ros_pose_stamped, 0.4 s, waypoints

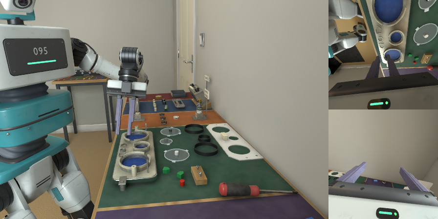R 428 -273 496, 91 41 -7, 42 -90 11, 128. L 355 87 112, 6 -41 -91, 90 41 -13, 26. Base. Camera 737 -504 395, -35 89 -29, 93 36 -3
right_pose: {position: {x: 0.4276, y: -0.2727, z: 0.4962}, orientation: {x: -0.705, y: -0.194, z: -0.673, w: 0.108}}
right_gripper: {position: 0.1280}
left_pose: {position: {x: 0.3548, y: 0.0866, z: 0.1119}, orientation: {x: 0.518, y: 0.829, z: -0.162, w: 0.137}}
left_gripper: {position: 0.0258}
base: {forward: 0.0000, left: 0.0000, turn_left: 0.000}

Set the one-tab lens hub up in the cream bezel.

right_pose: {position: {x: 0.4275, y: -0.2726, z: 0.4962}, orientation: {x: -0.705, y: -0.195, z: -0.673, w: 0.108}}
left_pose: {position: {x: 0.3734, y: 0.1330, z: 0.0899}, orientation: {x: 0.690, y: 0.716, z: -0.022, w: 0.103}}
base: {forward: -0.0001, left: -0.0001, turn_left: 0.000}
